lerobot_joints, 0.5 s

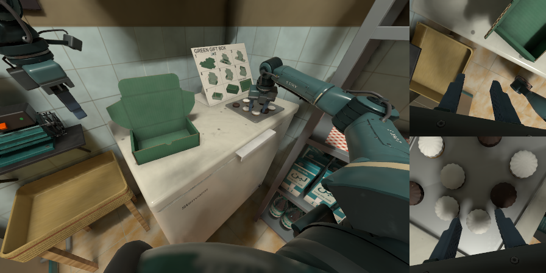R joints 85 64 -74 71 -109 87 43, 549 -529 32, 24 -19 -95, -62 -79 0, 52. L joints 121 26 -102 74 -68 92 -16, 542 132 180, 14 -5 -99, -88 -46 -10, 40. Torso joints 261. Base. Camera 107 -37 350, 70 -33 -63, -43 -90 0
{"right_j1.pos": 85.0, "right_j2.pos": 64.0, "right_j3.pos": -73.7, "right_j4.pos": 70.8, "right_j5.pos": -108.6, "right_j6.pos": 87.5, "right_j7.pos": 43.1, "right_grip.pos": 47, "left_j1.pos": 120.5, "left_j2.pos": 25.7, "left_j3.pos": -102.1, "left_j4.pos": 73.8, "left_j5.pos": -68.1, "left_j6.pos": 91.9, "left_j7.pos": -15.7, "left_grip.pos": 36, "t1.pos": 261.2, "forward.pos": 0.0, "left.pos": 0.0, "turn_left.pos": 0.0}

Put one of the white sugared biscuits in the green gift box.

{"right_j1.pos": 83.8, "right_j2.pos": 64.2, "right_j3.pos": -73.9, "right_j4.pos": 71.0, "right_j5.pos": -108.7, "right_j6.pos": 86.2, "right_j7.pos": 43.5, "right_grip.pos": 39, "left_j1.pos": 120.5, "left_j2.pos": 25.7, "left_j3.pos": -102.1, "left_j4.pos": 73.8, "left_j5.pos": -68.1, "left_j6.pos": 91.9, "left_j7.pos": -15.7, "left_grip.pos": 36, "t1.pos": 261.3, "forward.pos": 0.0, "left.pos": 0.0, "turn_left.pos": 0.0}
